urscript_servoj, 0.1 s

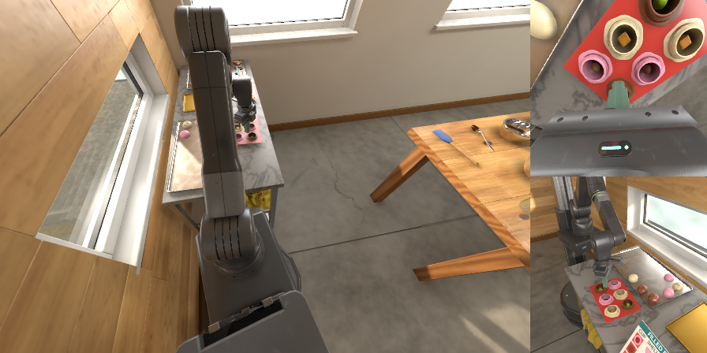R joints 15 54 74 0 53 -52, 599 -209 56, 0 1 -100, 60 -80 0, 0. Torso joints 462. Base. Camera -102 -28 692, 52 -21 -83, -37 -93 0
servoj([0.2584, 0.9364, 1.2836, 0.0060, 0.9210, -0.9093])
rq_move(255)
set_torso([0.462])
set_base([0.000, 0.000, 0.0000])

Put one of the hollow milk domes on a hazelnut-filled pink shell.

servoj([0.2379, 0.9567, 1.2373, 0.0066, 0.9479, -0.8889])
rq_move(162)
set_base([0.000, 0.000, 0.0001])
